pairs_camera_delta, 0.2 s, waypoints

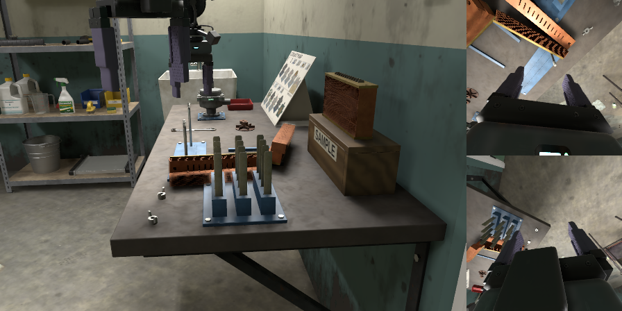R -113 -104 489, 2 95 33, -73 24 -64, 94. L -105 -165 947, 0 95 32, -85 17 -51, 78. Base. Camera 374, -2 -95 -33

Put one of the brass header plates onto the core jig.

R: position x=+0 y=+0 z=+0 | L: position x=+9 y=+1 z=-3 rotation rx=-0.4 ry=-9.1 rz=-2.7 grip=-3 | base forward=+0 left=+0 turn_left=+0.0
